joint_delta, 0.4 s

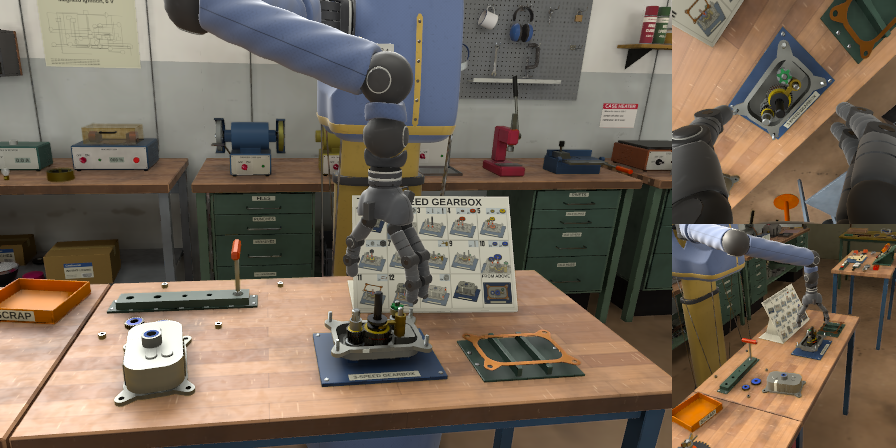R joints 91 30 -108 95 -70 -2 114, 800 -123 169, 4 3 -100, 76 65 5, 137, tips 0 -81 177, 15 79 179, -15 79 179. Torso joints 918. Base. Camera 1659 -271 552, -95 6 -31, 6 100 2

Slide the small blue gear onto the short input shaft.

R480598512515484479737474t500511500i500481499m500483500 T502 B500500500
